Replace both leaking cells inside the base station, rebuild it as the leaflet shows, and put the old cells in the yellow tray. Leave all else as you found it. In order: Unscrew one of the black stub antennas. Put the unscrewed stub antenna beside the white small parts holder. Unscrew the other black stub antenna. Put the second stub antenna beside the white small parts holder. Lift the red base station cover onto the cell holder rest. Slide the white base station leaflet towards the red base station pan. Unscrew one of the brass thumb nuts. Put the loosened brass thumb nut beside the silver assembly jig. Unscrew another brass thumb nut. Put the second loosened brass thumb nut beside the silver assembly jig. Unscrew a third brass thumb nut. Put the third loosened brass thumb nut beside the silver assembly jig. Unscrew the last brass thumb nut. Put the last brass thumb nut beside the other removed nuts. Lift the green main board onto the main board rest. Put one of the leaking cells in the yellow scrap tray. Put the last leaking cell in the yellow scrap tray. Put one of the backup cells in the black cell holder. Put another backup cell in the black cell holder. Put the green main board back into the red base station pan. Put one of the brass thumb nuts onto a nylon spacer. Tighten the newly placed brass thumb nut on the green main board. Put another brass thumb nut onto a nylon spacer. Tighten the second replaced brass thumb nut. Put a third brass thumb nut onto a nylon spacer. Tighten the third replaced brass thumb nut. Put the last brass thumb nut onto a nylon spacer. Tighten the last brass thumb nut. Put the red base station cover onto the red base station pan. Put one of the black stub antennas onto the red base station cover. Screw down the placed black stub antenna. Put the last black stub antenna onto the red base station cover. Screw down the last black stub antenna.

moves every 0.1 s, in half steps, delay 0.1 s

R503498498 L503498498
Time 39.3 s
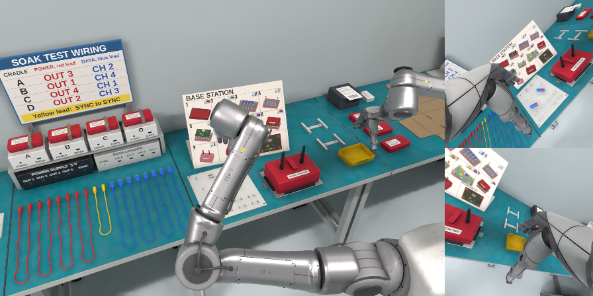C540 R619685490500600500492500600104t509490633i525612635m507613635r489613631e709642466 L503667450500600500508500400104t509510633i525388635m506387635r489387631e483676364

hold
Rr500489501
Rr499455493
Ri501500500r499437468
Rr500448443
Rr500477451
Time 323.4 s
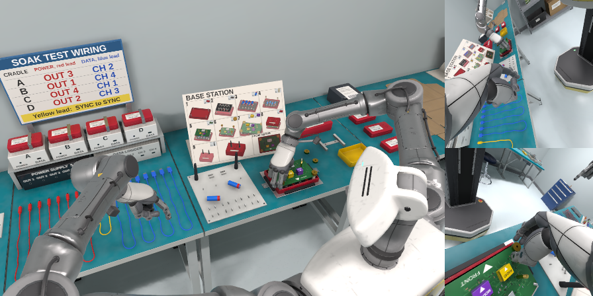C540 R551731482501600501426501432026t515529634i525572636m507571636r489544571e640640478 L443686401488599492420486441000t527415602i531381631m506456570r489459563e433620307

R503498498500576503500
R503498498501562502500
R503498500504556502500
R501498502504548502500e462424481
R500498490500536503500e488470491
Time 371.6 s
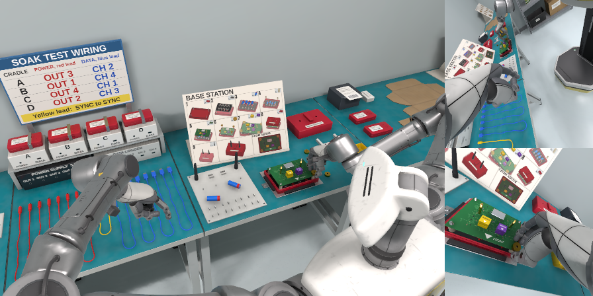C540 R584731495498600499502501600026t515530634i525572635m507571635r489543571e665641467 L443686401488599492420486441000t527415602i531381631m506456570r489459563e433620307

R502500496499604496500
R500496497501578494500
R500496497501550494500
R502498496499524496500
hold
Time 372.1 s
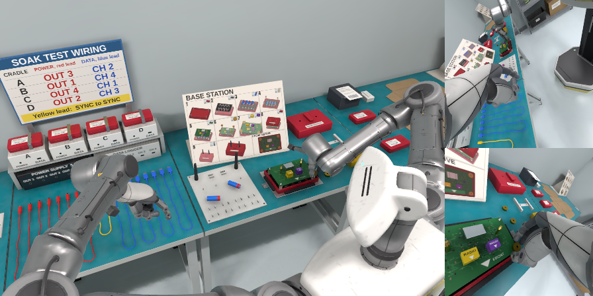C540 R584731495499600501559500581026t515530634i525572635m507572635r489543571e649642475 L443686401488599492420486441000t527415602i531381631m506456570r489459563e433620307

hold
R502498499499500498500
hold
hold
R502500499t500501501i500498500m500499501
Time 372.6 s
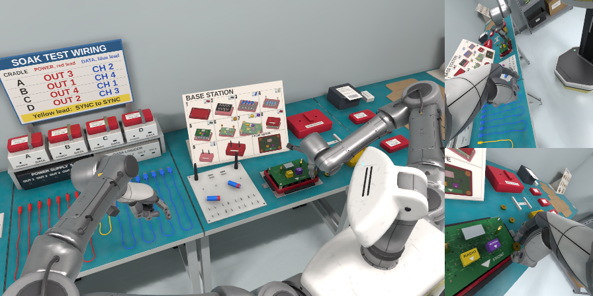C540 R584731495500600500559500581026t515530634i525572635m507571635r489543571e649641475 L443686401488599492420486441000t527415602i531381631m506456570r489459563e433620307

R503500500t501504501i500495500m500496501
Ri500495500m500495500
Rt501506500i500495500m500494500
Rt500502500i500495500m500494500
R502500499500498500500t500503499i500499499m500499499
Rt501508498i499497499m500497498
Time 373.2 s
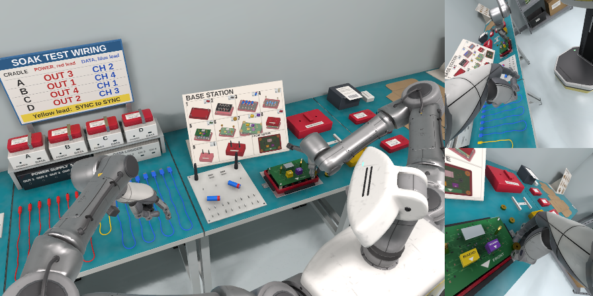C540 R584731495500600500559500581017t516533635i526566636m507566636r489543571e649642475 L443686401488599492420486441000t527415602i531381631m506456570r489459563e433620307

R500500497500496500500t502514496i499495498m500495497r500500497
R500498497500488500500t502517495i499493498m500493497e506494498
R503498498500474500500t501516495r500500497
R502498499501454502500t501515495r500500497
R502500499501436502500t501515495r500500497
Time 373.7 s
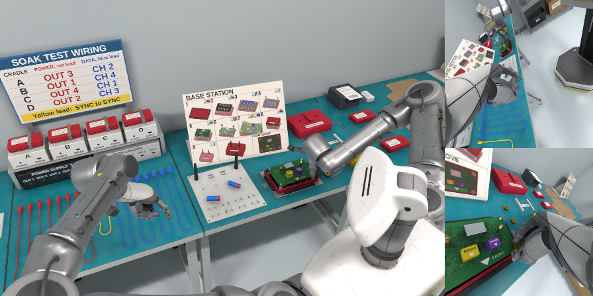C540 R584731495500600500551500586015t516535634i526566635m507566635r489543568e651641475 L443686401488599492420486441000t527415602i531381631m506456570r489459563e433620307

R503498500498414501500t501515496i499493498r500500497e579498462
R502498499498396501500t501515496r500501497
R502498499500388503500t501515496r500501497
R503498498500386503500t501515495r500501497e580490440
R503498498500386503500t501515495r500501498
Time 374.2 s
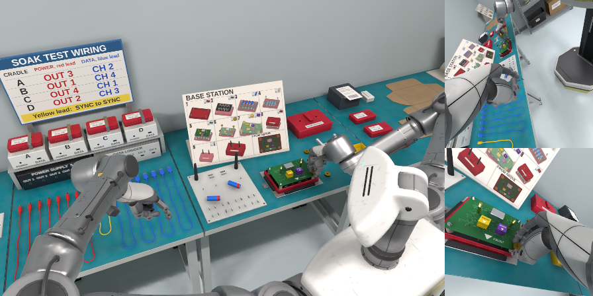C540 R584731495501600499466501594014t516535635i526565635m507566635r489544563e674640461 L443686401488599492420486441000t527415602i531381631m506456570r489459563e433620307

R503500498500392503500t501515495
R502498499500416503500t501515496m499492497r500502499
R500498500500442503500t501514496e492474499
R500498500500456503500t501515496
R502498499500458503500t501515495
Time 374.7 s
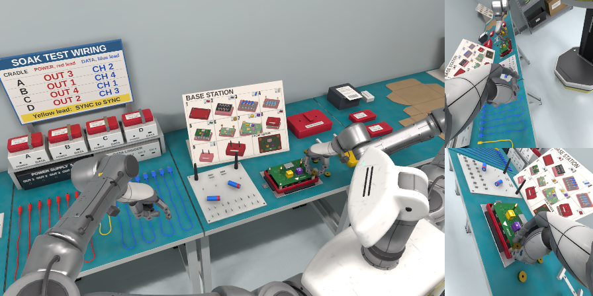C540 R584731495501600500410501544014t516535634i526565635m506566635r489547560e677634457 L443686401488599492420486441000t527415602i531381631m506456570r489459563e433620307

R502500499498458501500t501515495m500493497
R501500502500462500500t501515495e445444520
R501498502502468499500t501515496
R502498499500470497500t501515496
R500498497500470497500t501515496
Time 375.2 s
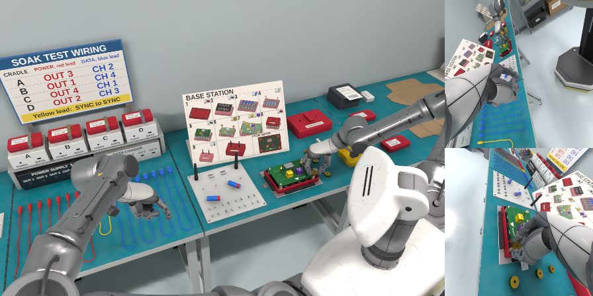C540 R584731495499600500401499513014t516535634i526565636m506566635r489547560e669626460 L443686401488599492420486441000t527415602i531381631m506456570r489459563e433620307

R500500497499468498500t501515495
R500500497499468498500t501515495i498493497
R500498497499470498500t501515495
R500498497499460498500t501515496
R502500499500430500500t501515496i499493498
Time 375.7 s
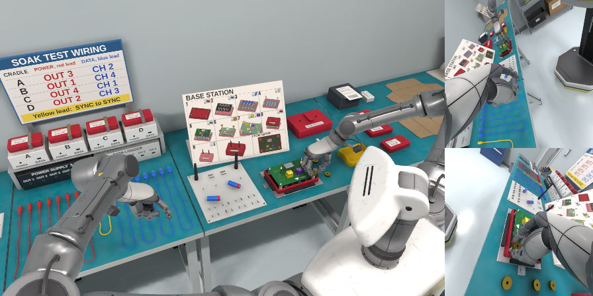C540 R584731495500600500401500485014t516535634i525565635m506566635r489547560e669632462 L443686401488599492420486441000t527415602i531381631m506456570r489459563e433620307

R500498497500402500500t501515495
R500498497497390500500t501515495e426536552
R499500498499388498500t501515496
R499498498499386498500t500514496e410526547
R500498497500386497500t500515496
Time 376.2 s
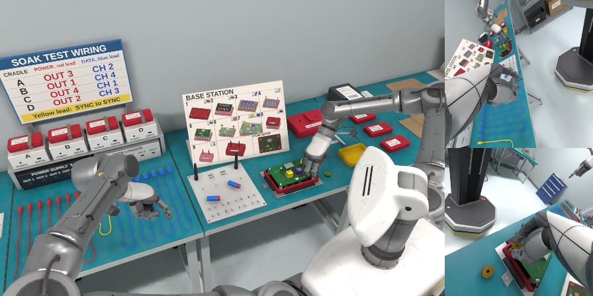C540 R584731495499600501440500420014t516535634i526565635m506566635r489547560e657639471 L443686401488599492420485441000t527415602i531381631m506456570r489459563e433620307

R500500497500386497500t500515496e409516535
R502500499500388497500t501515495
R500498497500388497500t500515495e428508521
R500500497502394496500t500515495e437496513
R502498499502412496500t500515496
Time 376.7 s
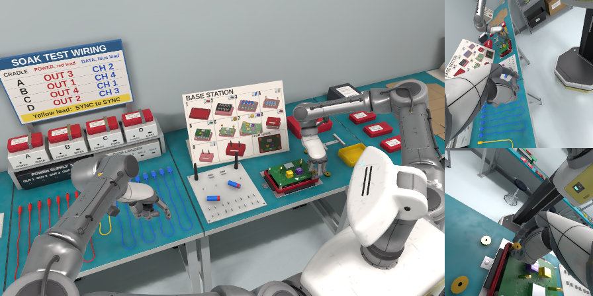C540 R584731495498600500536500407014t516535634i526565635m506566635r489547560e639642479 L443686401488599492420486441000t527415602i531381631m506456570r489459563e433620307

R502498499502438496500t500515496
R502500499502468499500t500515496
R502500499502488499500t500515495
Rt500515495
Rt500515495
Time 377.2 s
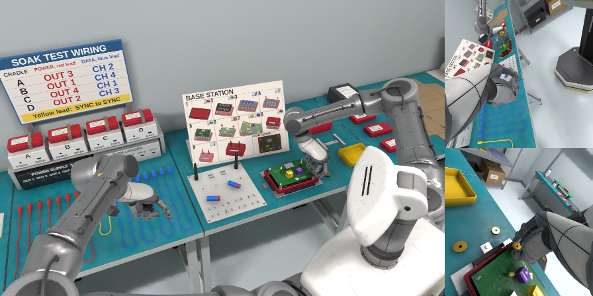C540 R584731495500600500575500434014t516535634i526565635m506566635r489547560e633641480 L443686401488599492420486441000t527415602i531381631m506456570r489459563e433620307

Rt500510498i499495499m500496499
Rt500502500i500499500m500499500
R502498499500504500500t500499500i500501500m500501500e493498501
R502500499500510500500e494496499
R502500499500528500500t500500499i500501500
R502498499500564500500t500499500i500501500m500501500
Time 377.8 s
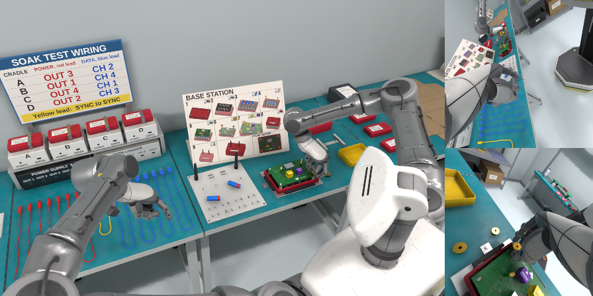C540 R584731495500600500572500430018t516533635i526566635m506567635r489547560e633641480 L443686401488599492420486441000t527415602i531381631m506456570r489459563e433620307

R503498500501594502500t499497500i500504500m500504500e532504496
R504498499501608502500t499496500i500505500
R504498499500612500500m500502500e555496486
R503500498498612501500m500501500r500498504
R502498499500612503500r500499505e570486473
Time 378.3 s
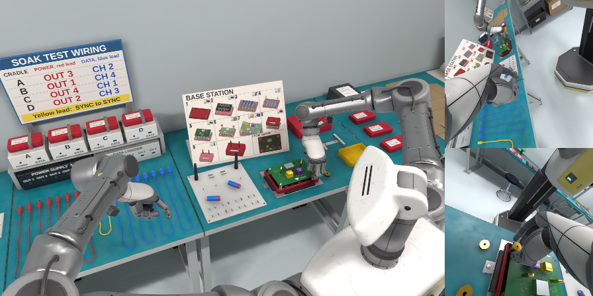C540 R584731495501600501493501400026t515529634i526572636m506571635r489547561e646640476 L443686401488599492420486441000t527415602i531381631m506456570r489459563e433620307

R502498499500612503500t500501500r500499506
R502496499501612502500r500499505
R503498498501612502500r500498505e578478454
R503498498501608502500
R502498499501592504500e546470462
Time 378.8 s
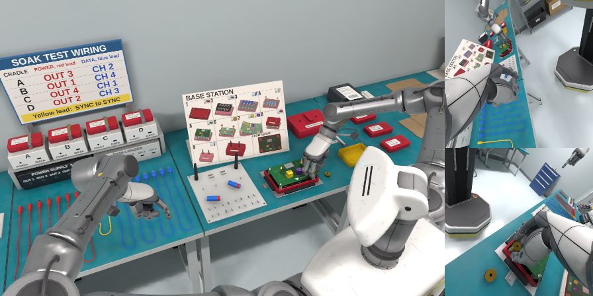C540 R584731495502600500417502444026t515530634i526572636m506571635r489544569e662636468 L443686401488599492420486441000t527415602i531381631m506456570r489459563e433620307

R502498499502578503500m501501500
R500498503504568502500i498500500
R496498505502554503500e487452487
R496498511502538503500e484462495
R498500504501530502500e501490494
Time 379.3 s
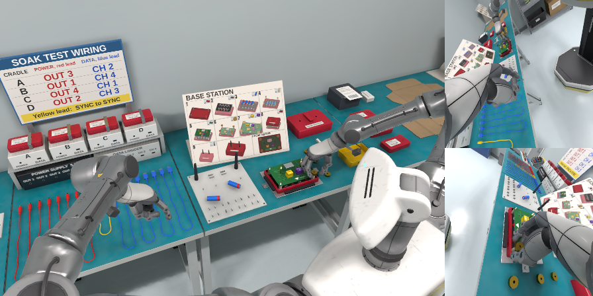C540 R584731495501600499401501511026t515530634i526571635m507572635r489543570e667624460 L443686401488599492420486441000t527415602i531381631m506456570r489459563e433620307

R501498494501528502500r500500501
R503498490501528502500
R505498496501528502500
R503498500501528502500
R502500499500536500500
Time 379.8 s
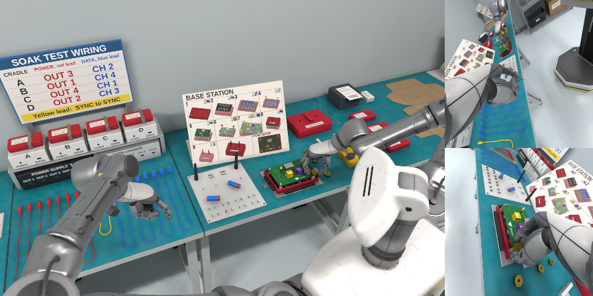C540 R584731495501600499407501536026t515530634i525571635m507572635r489543571e676633457 L443686401488599492420486441000t527415602i531381631m506456570r489459563e433620307

R502500499502558499500
R502498499503582500500
R502498499501598502500i501501500
R499498498501606502500
R498498497503610500500e430514557
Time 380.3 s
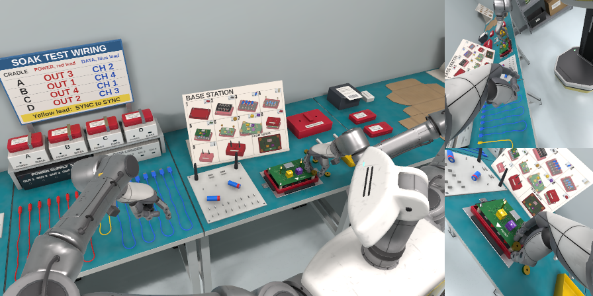C540 R584731495500600499448501586026t515530634i526572635m507572635r489543571e675641460 L443686401488599492420486441000t527415602i531381631m506456570r489459563e433620307

R498500497502612499500
R499500498500612497500e393504565
R500498497499608496500
R502496496501586494500
R501496494501558494500
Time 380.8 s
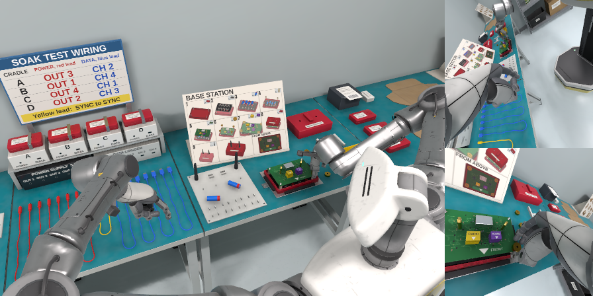C540 R584731495498600500535501594026t515530634i526572635m507572635r489543571e657642472 L443686401488599492420486441000t527415602i531381631m506456570r489459563e433620307

R502498496499532496500
hold
hold
Rt500501500i499499500
Rt501505500i499496500m500496500
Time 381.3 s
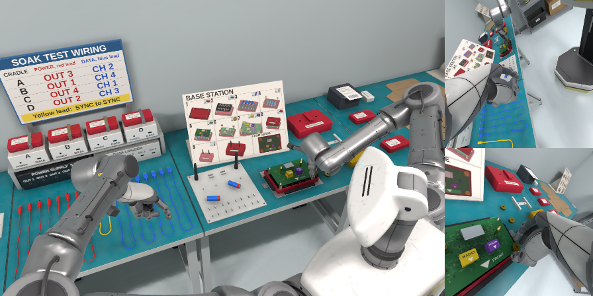C540 R584731495500600500559500580026t515530634i526572635m507572635r489543571e649643475 L443686401488599492420486441000t527415602i531381631m506456570r489459563e433620307

R499498498t501505500i500495500
R499498498500498500500t501505500i500495500m500495500
Rt500499500i500495500m500495500
Rt500499500i500497500m500495500
Rt501506498i500498499m499499499
